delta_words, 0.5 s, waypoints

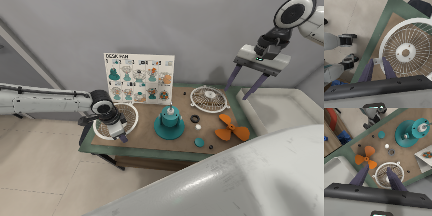R 315 316 340, 0 100 0, -73 0 69, 67. L -192 511 226, 0 100 0, -51 0 86, 34. Base. Head -21 51. Camera 579, 0 78 63, 100 0 0

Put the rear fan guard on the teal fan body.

L left 1 up 22 tipaway 0 close 10 B500500500
